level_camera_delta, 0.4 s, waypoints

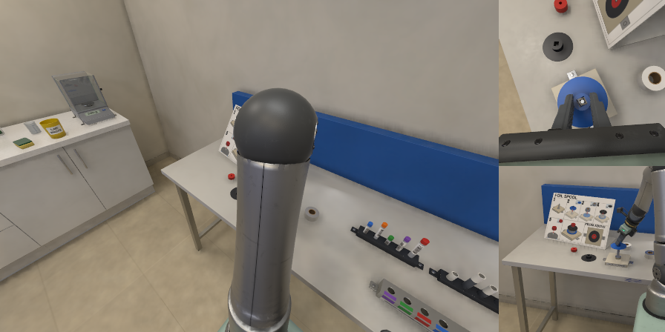R 77 551 548, -23 88 40, 86 0 50, 24. Base. Camera 668, 0 61 79, 100 0 0

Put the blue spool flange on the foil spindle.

R500509500500505500476 B500500500
